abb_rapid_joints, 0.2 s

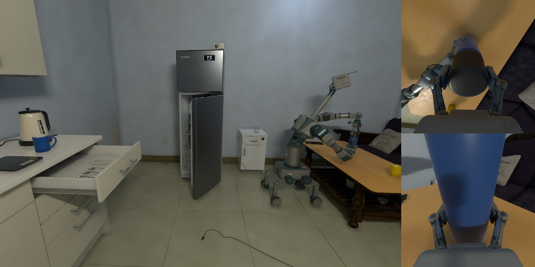R joints 78 9 -61 71 -137 1 0, 751 136 91, 64 77 -1, 77 -64 1, 72. L joints 133 13 -92 48 98 -98 135, 740 124 233, 0 -1 -100, 98 17 0, 71. Torso joints 21. Base. Camera -1040 -2142 834, 0 97 -26, 100 0 0
T_ROB_R: MoveAbsJ [78.1,9.1,-61.1,70.9,-137.1,1.3,-0.3], vmax, fine, tool0;
T_ROB_R: g_MoveTo 72.4;
T_ROB_L: MoveAbsJ [133.3,13.2,-92.1,47.9,98.3,-97.7,135.1], vmax, fine, tool0;
T_ROB_L: g_MoveTo 71.1;
Set_torso [21.4];
Set_base [0.0,0.0,0.0];

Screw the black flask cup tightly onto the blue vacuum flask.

T_ROB_R: MoveAbsJ [78.3,9.2,-61.0,71.2,-137.0,1.8,-0.1], vmax, fine, tool0;
T_ROB_R: g_MoveTo 62.7;
T_ROB_L: MoveAbsJ [132.3,13.2,-89.9,47.8,96.6,-98.5,109.0], vmax, fine, tool0;
T_ROB_L: g_MoveTo 61.7;
Set_base [-0.1,0.1,0.0];
